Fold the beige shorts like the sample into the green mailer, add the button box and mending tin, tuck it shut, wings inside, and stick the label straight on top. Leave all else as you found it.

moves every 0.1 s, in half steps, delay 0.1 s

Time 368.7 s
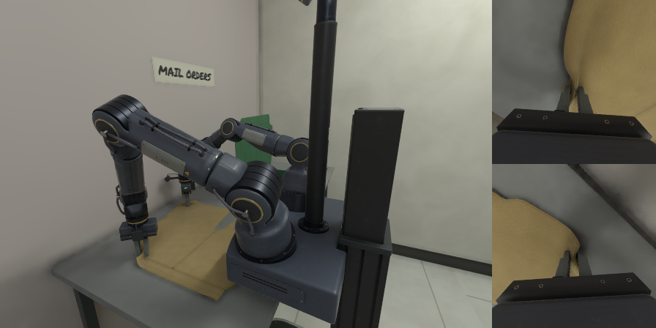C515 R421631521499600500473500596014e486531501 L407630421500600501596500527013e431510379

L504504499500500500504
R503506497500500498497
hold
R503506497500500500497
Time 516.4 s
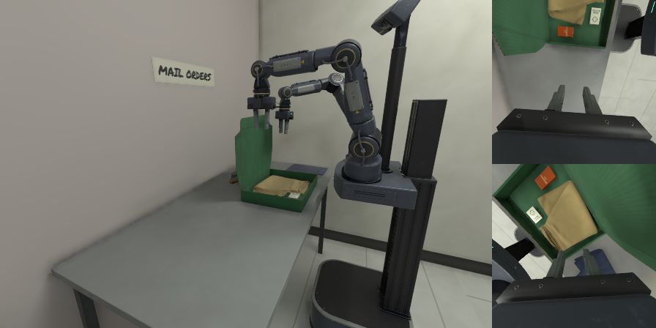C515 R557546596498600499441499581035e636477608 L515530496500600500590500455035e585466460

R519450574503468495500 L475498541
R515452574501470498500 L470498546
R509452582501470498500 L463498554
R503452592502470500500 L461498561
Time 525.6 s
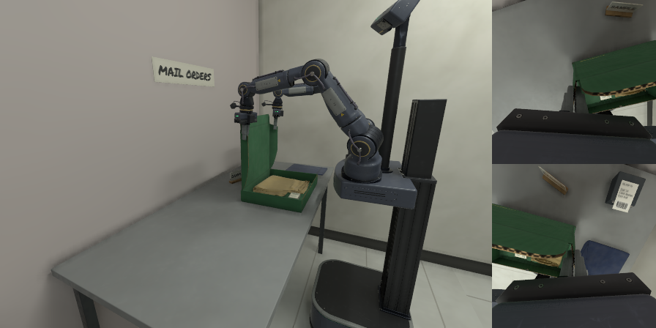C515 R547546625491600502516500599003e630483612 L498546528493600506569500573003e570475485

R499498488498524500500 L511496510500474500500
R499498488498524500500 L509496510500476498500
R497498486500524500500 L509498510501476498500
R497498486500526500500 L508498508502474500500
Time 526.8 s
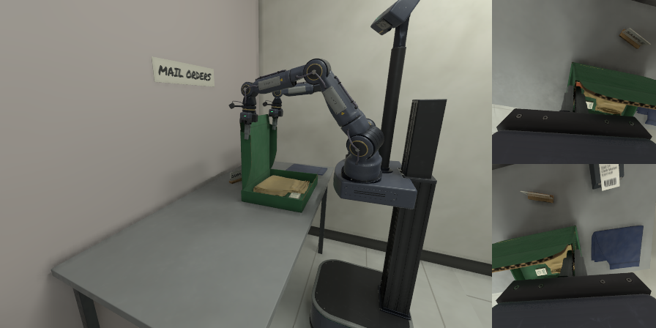C515 R546546622493600505554500584003e628481609 L500546531491600503534500594003e572474489

R515502486504498507500 L522500497503500505500
R525504482505498511500 L534502494506502509500
R530506479505496511500 L537504491506502509500
R533508476507496513500 L541506490507502511500e539476474
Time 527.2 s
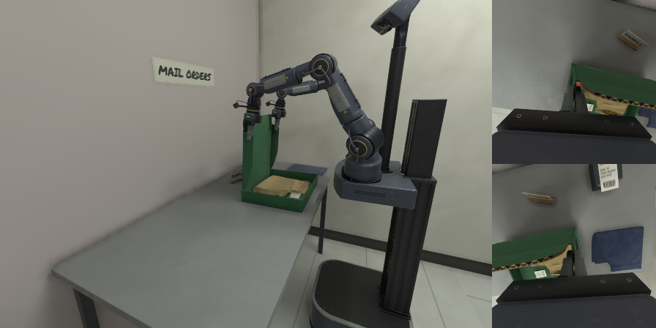C515 R550547620485599508554501584003e636476607 L505547529483598507534499594003e579469484

R533510476507498513500 L541508490507502511500
R531510476505498513500 L539508491506502509500
R531512476505498511500 L537510491506502509500
R531512476505498511500 L539512491506502509500
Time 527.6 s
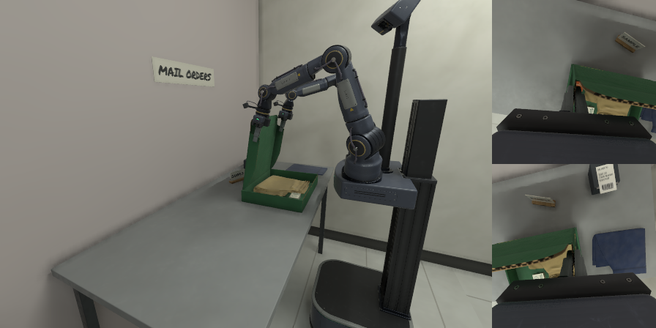C515 R556549617476596513554502584003e645472605 L511549526474596511534498594003e586465478

R531514476505496511500 L539512491506504509500
R529516477505496511500 L537514491506504509500
R529516477507496513500 L537516491506502509500
R529518477507498513500 L537518489506502509500
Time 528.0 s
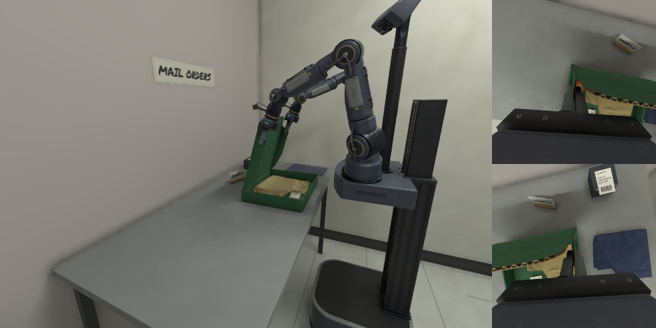C515 R564552613465592519553503585003e656467600 L519552522463591517534496594003e594462468

R530520479505498511500 L535518490504502509500
R528520479505496511500 L533520490504502509500
R528522479507496511500 L533520492504502509500
R528522479507498511500 L533522492504502509500
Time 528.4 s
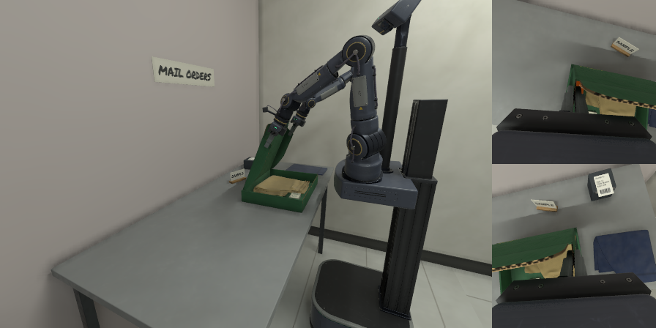C515 R570556610456586523553504585003e664465596 L525556519454586521534495594003e600461462

R524522480507498511500 L531522493504504509500
R521520483504496509500 L525520494504504507500
R513514487503496505500 L518514500503502503500
R506510488 L513508503
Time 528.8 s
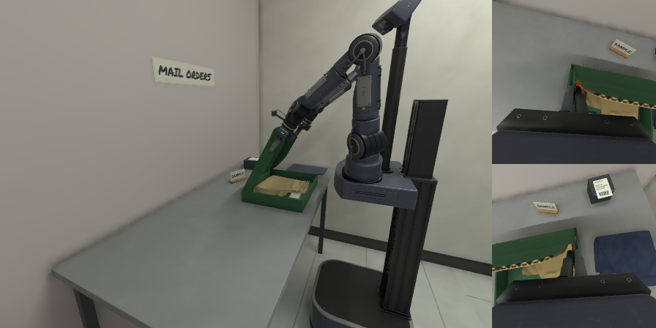C515 R575559607449582527553505585003e667464594 L530559516447581524535495594003e603460460

hold
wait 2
R497504495 L504504507
R495504495 L502504508 B499500500
R493504496 L500504508 B497500500
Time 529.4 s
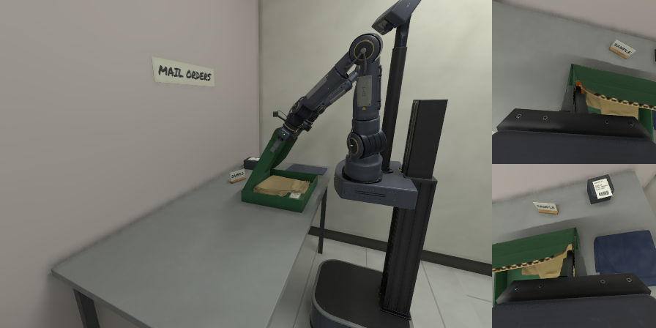C515 R575559607449582527553505585003e667464594 L530559516447581525535494594003e603460460

R491504496 L498504509 B496500500
R489504498 L496504509 B496500500
R487502499 L494502512 B495500500
R485502499 L493502512 B494500500
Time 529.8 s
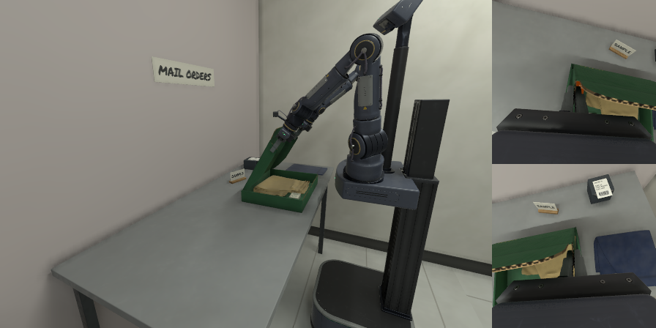C515 R575559607449582527553505585003e667464594 L530559516447581525535494594003e603460461

R484504500 L493504512 B493500500
R482504500 L491504512 B492500500
R480502503 L487502515 B491500500
R478502503 L487502515 B490500500
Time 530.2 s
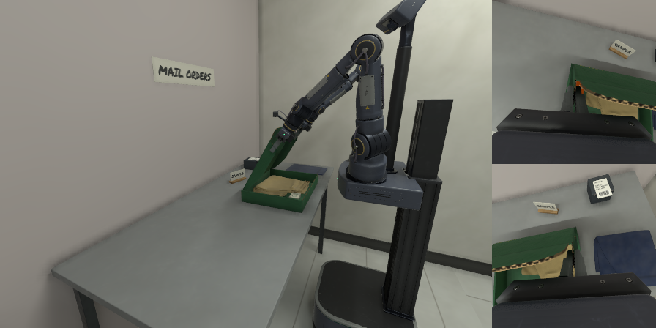C515 R575559607449582527553505585003e668464593 L530559516447581525535494594003e605460462

R478504503 L485504516 B489500500
R478504503 L485504516 B489500500
R476502504 L483502516 B488500500
R474502504 L481502517 B488500500
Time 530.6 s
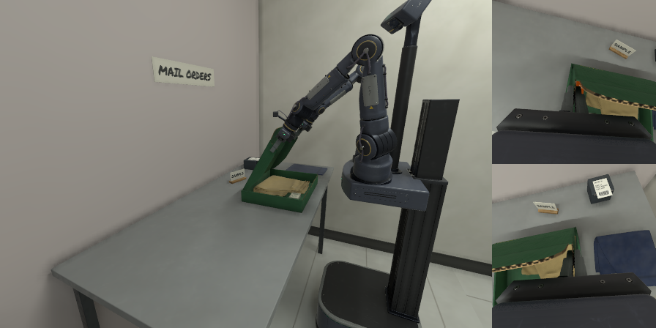C515 R575559607449582527553505585003e669465593 L530559516447581525535494594003e607461463

R472502504 L479502517 B487500500
R473502506 L480502519 B486500500
R471502507 L478502520 B485500500
R471504507 L478502520 B485500500
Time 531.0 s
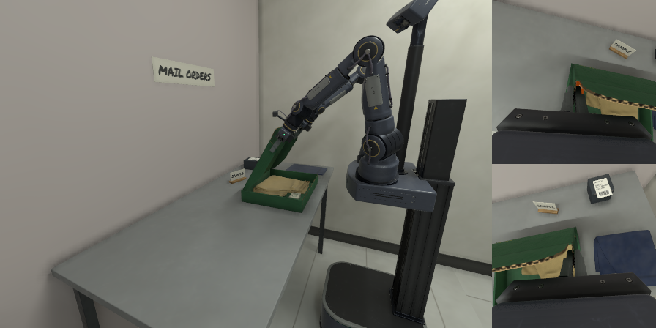C515 R575559607449582527553505585003e670467592 L530559516448582524535494594003e608462464

R469502507 L478502520 B485500500
R469502507 L476502520 B484500499
R469502507 L476502520 B484500499
R469502509 L476502522 B483500500
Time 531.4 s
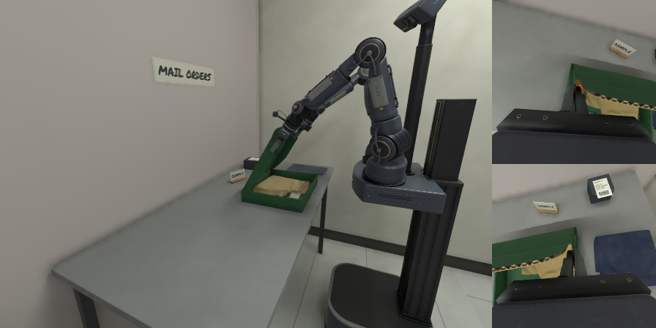C515 R575559607449582527553505585003e671468592 L530559516448582524535494594003e610463464

R469502509e474514519 L474502522 B483500500
R467502510 L474502522 B483500500
R469502509 L476502522 B484500500
R469502507500498500500 L476502522 B483500500
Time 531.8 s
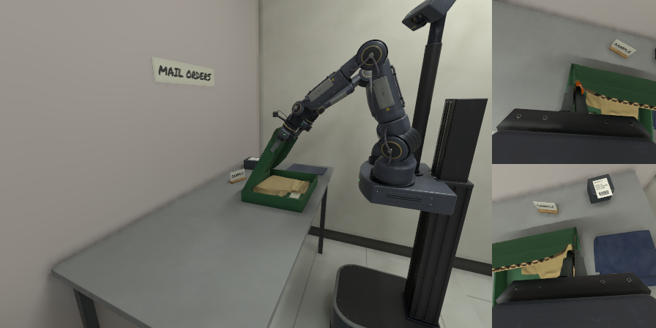C515 R575559607449582527553505585003e673471592 L530559516448582524535494594003e612465464

R467502510 L474502522 B482500500
R467502510 L474502522 B483500500
R467502510 L474500522 B483500500
R467502508 L476502522 B483500500
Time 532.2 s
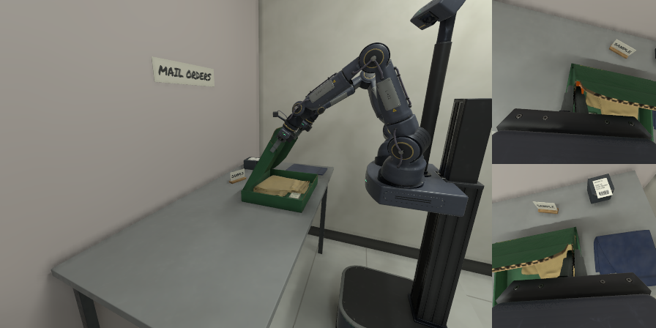C515 R576559607449582527553505585003e674473591 L530559516448582524535494594003e613467464

R469502507 L476502520 B483500500
R469502507 L476500520 B484500500
R471502507 L478500521 B484500500
R471502507 L478502521 B484500500
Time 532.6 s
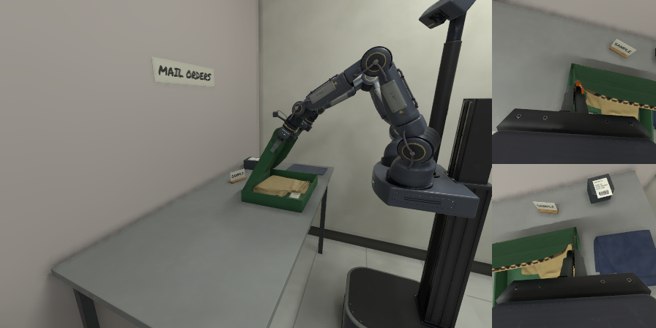C515 R576559607449582527553505585003e676477589 L530559516448582524535494594003e616471463

R471502507 L478502521 B484500500
R473502506 L480500519 B485500500
R475500506 L482500519 B486500500
R475502506 L482500519 B487500500
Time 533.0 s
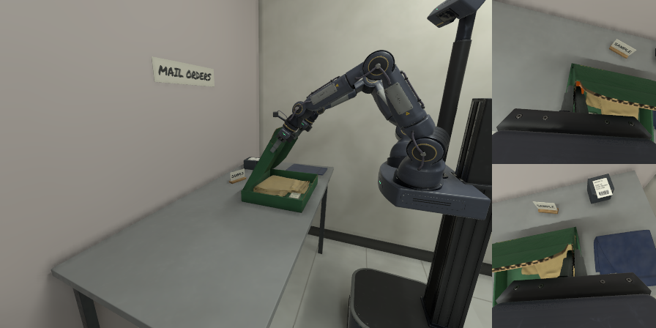C515 R576560607449582527553505585003e678480587 L530559516448582524535494594003e618474462

R477502505 L484500518 B487500500
R476502504 L484500518 B487500500
R478502503 L485500516 B488500499
R480502503 L487500515 B489500499
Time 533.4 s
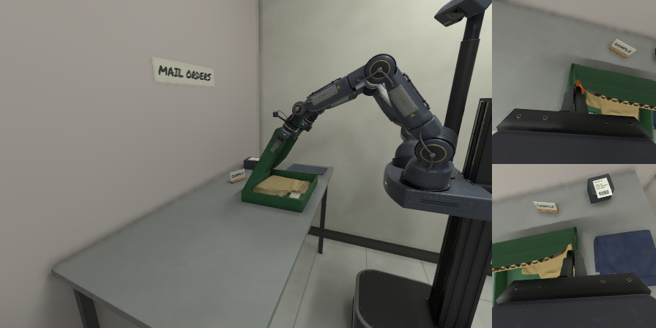C515 R576560607449582527553505585003e679484586 L530559516448582524535494594003e619477462

R482500502 L489500515 B490500500
R484500502 L490500517 B491500500
R486500501 L493500514 B492500500
R485502499 L493500514 B492500500
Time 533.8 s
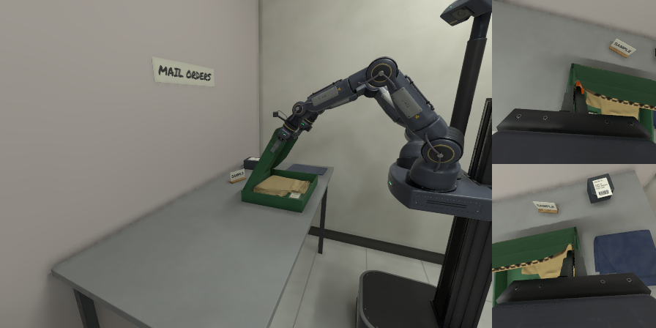C515 R576560607449582527553505585003e680486585 L530559517448582525535494593003e621479462

R485502499 L494500512 B493500500
R489500498 L496500511 B494500500
R489500498 L496500511 B495500500
R493502496 L500500508 B496500500
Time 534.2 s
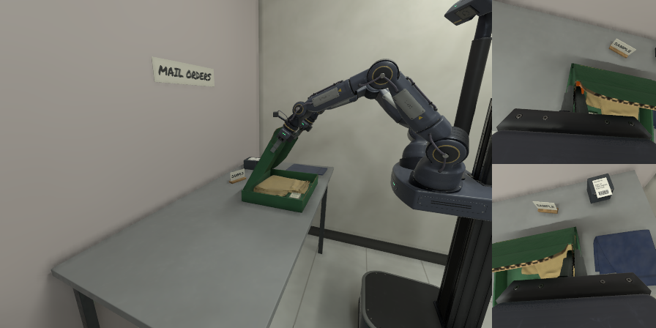C515 R576560607449582527553505585003e681488584 L531559516448582524535494593003e621481461

R495500495 L500500508 B497500500
R497500495
L504500507 B499500500
hold
